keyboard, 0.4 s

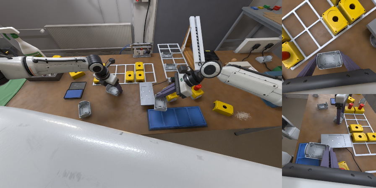R 109 452 286, -59 81 7, 12 0 99, 3. L -183 533 388, 8 98 18, 91 0 -42, 91. Base. Head 13 57. Camera 548, 0 84 54, 100 0 0

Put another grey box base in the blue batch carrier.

R> d94 f3 s33 q7 j1 x3 L> x10
